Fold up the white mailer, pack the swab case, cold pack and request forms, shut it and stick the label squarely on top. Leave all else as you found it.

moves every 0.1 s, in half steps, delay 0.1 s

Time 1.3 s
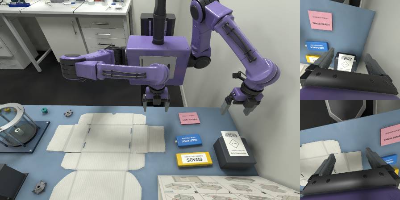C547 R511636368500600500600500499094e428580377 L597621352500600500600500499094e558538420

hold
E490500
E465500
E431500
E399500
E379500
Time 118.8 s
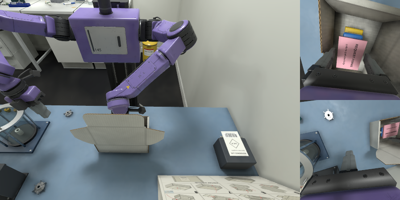C547 R402614342522597500597478499000e339546408 L475648343501600500499500400088e533554389

hold
R525502477 L500456500500500500497
R550506454502500500500 L500414500
R572508434 L500374500500500500497
R579508429502500500500 L502366502e514442532
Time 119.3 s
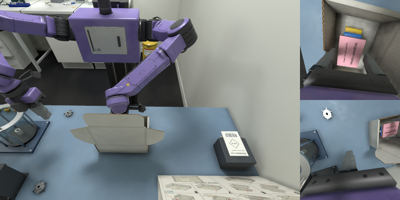C547 R404614339522597500597478499000e342546405 L475643343500600499499499400085e534551390

R579508429502500498500 L502364502502500500497
R575508432502500498500 L500364500
R554506450 L500364498500502500497
L501364492
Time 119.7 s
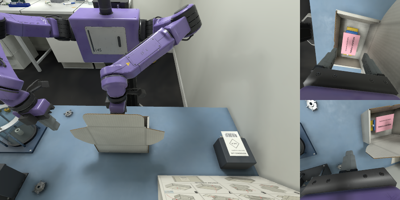C547 R417616327523597502597477499000e357547394 L475621343500600500500500400079e536541396

R511500491 L503370478500502500497e484462518
L503374458e471474505
L504386434502500500497e455488491
L508396416e438496480
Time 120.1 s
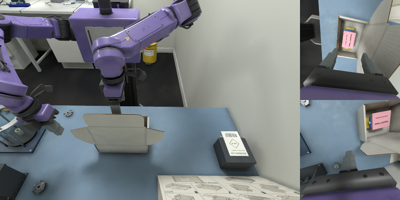C547 R421616324523597502597477498000e362548391 L475599340500600499499499400073e534534400

L509406406500500500497e423508471
L509412406e413516467
L506436434498500500497
L504466464
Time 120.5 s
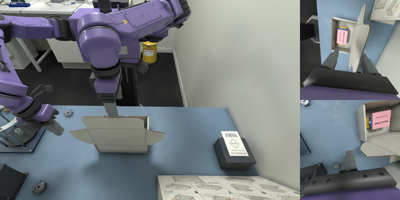C547 R421616324523597502597477498000e362549391 L477582326500600500499500400067e523535396

L501492488500500498497
hold
L502502500500500500497
L500500500
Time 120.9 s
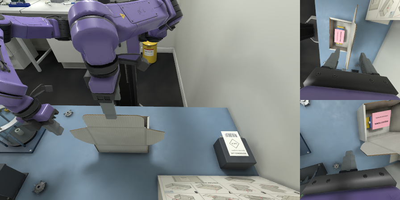C547 R421616324523597502597477498000e362548391 L477578322500600500498500400061e518536394

L500500500498500500497
hold
L500500500500500500497
L500500500500500500500
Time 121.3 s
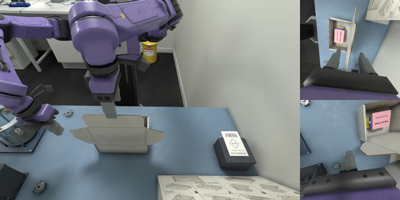C547 R421616324523597502597477498000e362548391 L477578322500600500498500400055e518536394

L500500500500500500497
hold
L500498500500500500497
hold
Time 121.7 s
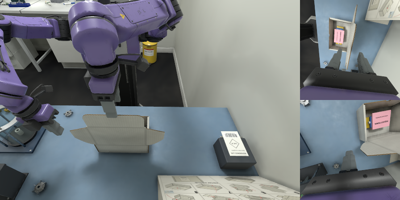C547 R421616324523597502597477498000e362548391 L477578322500600500498500400049e518536394

L500500500500500500497
hold
L500500502500500500497
hold
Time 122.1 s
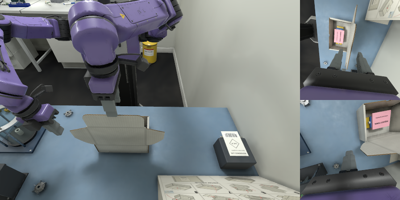C547 R421616324523597502597477498000e362548391 L477578321500600500498500400043e518536394

L500506500500500500460
L500530498
L501550494
L500550496
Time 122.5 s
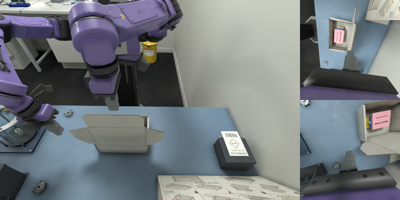C547 R421616324523597502597477498000e362548391 L477579322500600500498500400000e518536394

L500532496
L500514500
L501506508
L500508530
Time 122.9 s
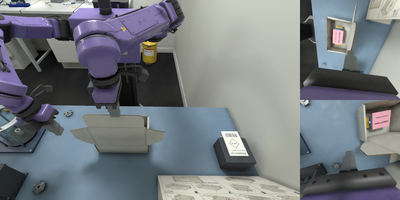C547 R421616324523597502597477498000e362548391 L477585321500600500498500400000e520537393

L500512552
L500520570e561478529
L501530577
L501540573
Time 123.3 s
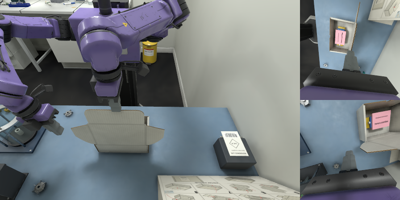C547 R421616324523597502597477498000e362548391 L477585328500600499499499400000e525534397

L500552566
L499566554
L501578540
L499584524
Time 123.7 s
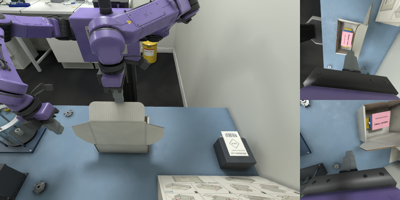C547 R421616325523597502597477499000e362548391 L478591339500600499499499400000e534532401

L501582512
L500574500e506530481
L499564488
L501558478
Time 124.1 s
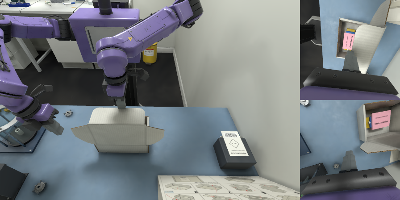C547 R421616324523597502597477498000e362548391 L477603342500600500498500400000e537535400

L500554470
L499556456
L499556443
L499548437
